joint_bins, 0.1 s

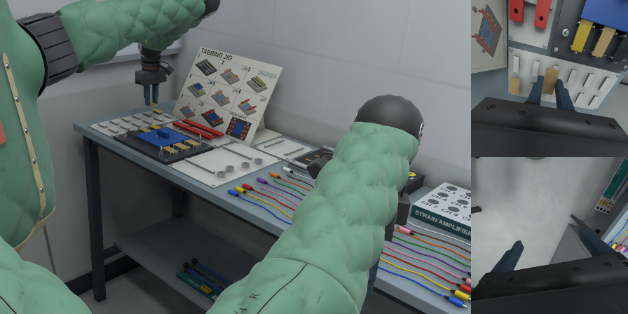R joints 82 30 -79 106 -95 98 -105, 722 -7 1072, 0 0 -100, 0 100 0, 110. L joints 113 64 102 73 -110 -62 16, 4 1112 910, 0 1 -100, -54 -84 -1, 24. Torso joints 723. Base. Camera 636 -672 1500, -15 91 -39, 98 19 5

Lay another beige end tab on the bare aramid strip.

128 128 128 128 128 128 128 255 132 121 128 141 129 134 123 42 128 128 128 128
